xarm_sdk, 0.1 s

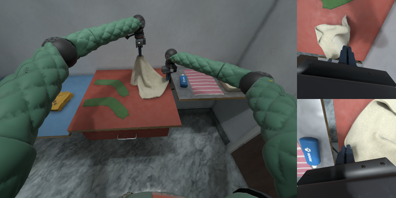R 930 -210 238, 1 0 -100, -20 98 0, 4. L 1016 11 417, 1 0 -100, 100 -3 1, 3. Base. Head -3 45. Camera 151 -7 809, 70 -4 -72, -5 -100 0
right.set_servo_cartesian([929.8, -210.2, 238.2, -179.8, 0.6, -168.3])
right.set_gripper_position(28)
left.set_servo_cartesian([1016.2, 11.4, 417.4, 179.5, 0.2, 88.5])
left.set_gripper_position(22)
base.move(0.0, 0.0, 0.0)
head.move(-3.1, 45.1)

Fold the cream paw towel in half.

right.set_servo_cartesian([899.7, -212.3, 278.5, -179.7, 1.1, -167.3])
right.set_gripper_position(39)
left.set_servo_cartesian([976.0, 21.8, 423.8, 178.6, 0.2, 88.4])
left.set_gripper_position(3)
base.move(0.1, -0.1, 0.0)
